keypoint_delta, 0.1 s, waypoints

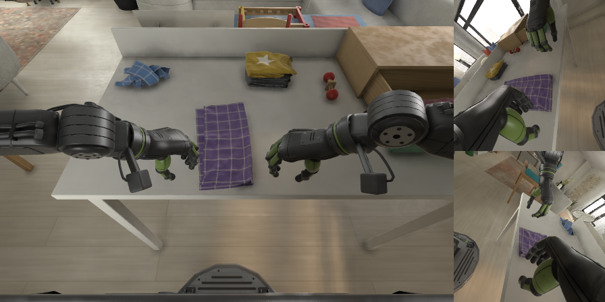R 138 415 236, 0 100 1, -94 0 33, 35, tips 15 22 124, 21 72 125, 4 72 126, -13 73 122, -27 75 109. L -105 427 254, 1 100 -1, -76 0 -65, 35, tips 15 -22 124, 21 -72 126, 4 -72 125, -13 -72 121, -27 -75 109. Base. Head 0 54. Camera 1376, 0 81 58, 100 0 0

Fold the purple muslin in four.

R503500497503500500495499503t499500500i500500500m500500500r500499500 L503499497499499502499499501t501501500i500500500m500500500r500501500l500500500 B500500500 E503498
